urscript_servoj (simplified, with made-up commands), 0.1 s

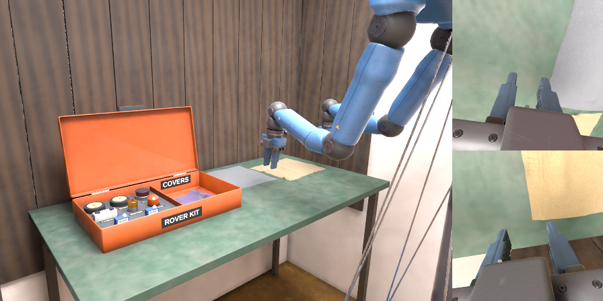R joints 7 22 83 0 -104 -98, 564 -277 97, 1 0 -100, 100 0 1, 50. L joints -9 16 94 -2 -103 99, 547 145 112, 12 1 -99, 99 0 12, 30. Torso joints 735. Base. Camera -348 1118 492, 75 -62 -24, -63 -77 1
right: servoj([0.1280, 0.3826, 1.4439, 0.0032, -1.8209, -1.7020])
right: rq_move(119)
left: servoj([-0.1641, 0.2772, 1.6432, -0.0305, -1.8035, 1.7226])
left: rq_move(174)
set_torso([0.735])
set_base([0.000, 0.000, 0.0000])

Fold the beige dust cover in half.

left: servoj([-0.2548, 0.3267, 1.5590, -0.0260, -1.7940, 1.8155])
set_base([0.000, 0.000, 0.0001])
